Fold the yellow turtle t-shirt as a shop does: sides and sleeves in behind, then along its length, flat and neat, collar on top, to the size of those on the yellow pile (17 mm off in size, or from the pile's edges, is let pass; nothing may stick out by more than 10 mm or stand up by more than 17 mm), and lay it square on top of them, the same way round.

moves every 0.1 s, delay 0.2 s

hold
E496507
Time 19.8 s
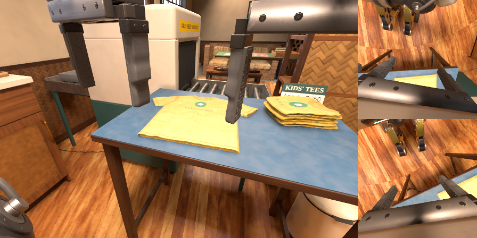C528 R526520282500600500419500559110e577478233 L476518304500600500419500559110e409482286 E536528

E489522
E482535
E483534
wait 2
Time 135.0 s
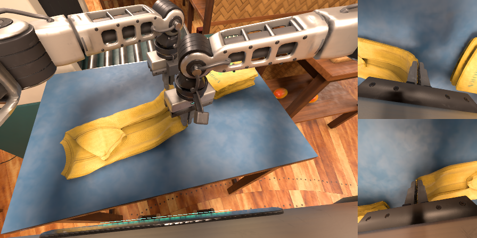C557 R503600314497600499410496458004e576532313 L489600349496600499590505542005e435538305 E495557

R485482494 L484482493500500499500
R483483493500500498500 L483483493500500499500
R482484493 L482483492
R481485492501500499500 L480485492500500499500
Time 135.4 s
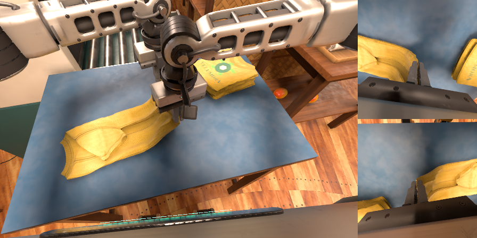C557 R497592311498600499409498458004e570528315 L483592347497600499591503542005e426534304 E495557

R480486492501500499500 L480487492501500499500
R480488491 L480488491
R480489492 L479489491500500499500
R480490492501500499500 L479490491500500498500
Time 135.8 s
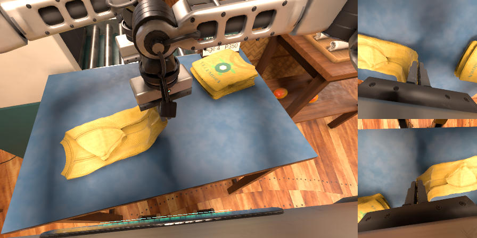C557 R488585308500600500409500457004e558523316 L474585343499600500591501542005e414530300 E495557

R481492492 L480492491
R481494491 L480493492
R481495492500500499500 L481494492500500499500
R482496493 L482496492
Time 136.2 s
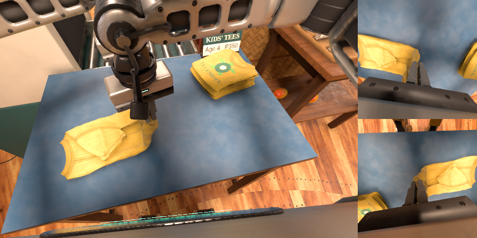C557 R480581305502600500409502458004e551522316 L466581339501600500591499542005e407529297 E495557

R484497493 L483497493
R485498494501500500500 L485498494
R487498495501500499500 L487498494501500499500
R489499495 L488499495
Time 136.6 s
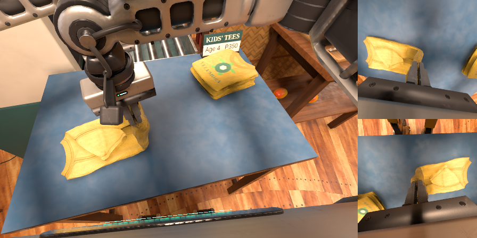C557 R473579301503600500409502458004e542521315 L458579336502600500591498542005e400529292 E495557

R493500497 L493500497
L498500499
R500500500
hold
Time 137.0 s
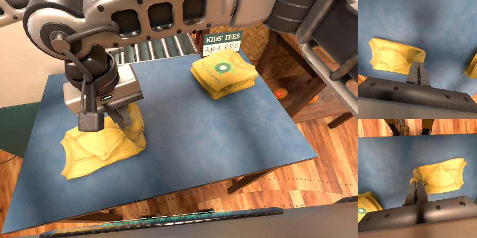C557 R468579299503600501409504458004e537520314 L453579334503600501591497542005e395529289 E495557

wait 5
R501500501 L501500501 B500500502
L502500501 B500500504
R502500501 L502500501 B500500506
R502500500500501500500 L503500501500501500500 B500500507
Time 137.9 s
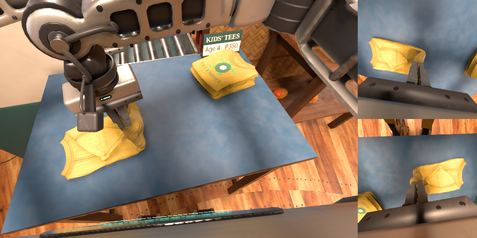C557 R468579299503600501409503458004e537520314 L453579334503600501591497542005e395529289 E495557

R503500501 L504500502 B500500509
R504500501500502500500 L506500502500501500500 B500500511
R505500502 L507500503500502500500 B500500513
R505500502500502499500 L508500503500502500500 B500500515
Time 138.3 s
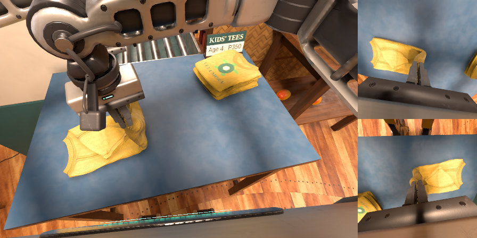C557 R469579300503600501409503458004e538520315 L454579334502600501591497541005e396529290 E495557

R506500503500502499500 L509500504500502500500 B500500516
R507500503500503500500 L511500504500503499500 B500500517
R509500503500503500500 L512500504500503499500 B500500519
R510500503500503500500 L514500504501503500500 B500500520
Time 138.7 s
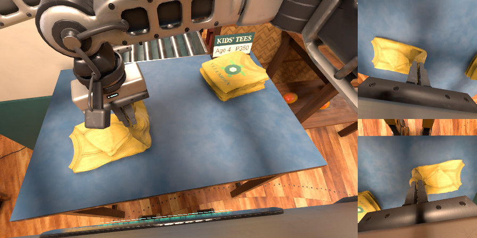C557 R471579301504600501408504461004e540520315 L458579336502600501592498539005e399529292 E495557

R510500503500504500500 L514500505501504500500 B500500521
R510500503500504500500 L515500505500504500500 B500500522
R511500503500504499500 L516500505500504500500 B500500523
R512500503500504499500 L517500505500504500500 B500500524
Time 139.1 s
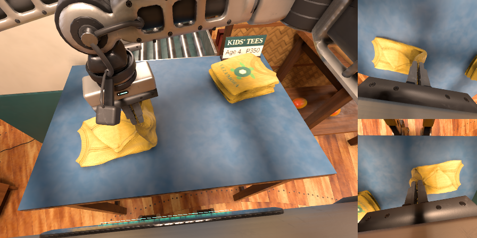C557 R475579302503600501406503466004e544520316 L463579338503600501594497534005e404529295 E495557

R512500503500504500500e514497501 L518500505500504500500 B500500524
R513500503500505500500e513495500 L519500504500505500500 B500500524
R513500503500505500500e513496500 L520500504500505499500 B500500524
R513500503500505500500e513499500 L520500504500505499500 B500500525
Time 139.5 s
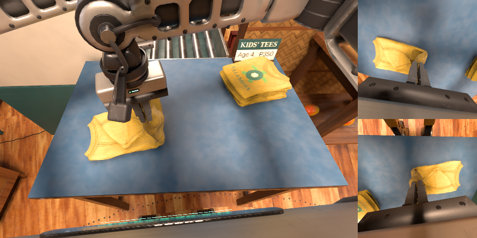C557 R480579303503600501404503472004e549520316 L471579340502600500596498528005e410529299 E495557

R513500502500505500500e513499500 L519500504501504500500 B500500525
R514500502500505499500e514501500 L519501503501504500500 B500500524
R514500502500505499500e515502500 L520500503500505500500 B500500523
R514500502500504500500e514500499 L520500503500505500500 B500500523
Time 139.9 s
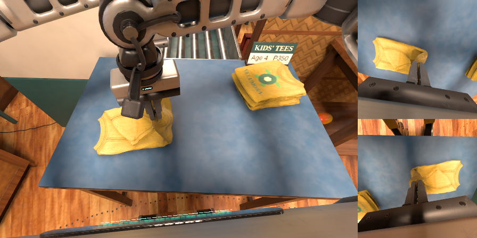C557 R487579305503600500402503480004e556519317 L480579342502600501598497520005e418528302 E495557

R513500501500504500500 L519499502500505500500 B500500522
R512500501500505500500 L519500502500505499500 B500500521
R512500501500504499500 L518500502500504499500 B500500520
R512500501500504499500 L517500501500504500500 B500500519
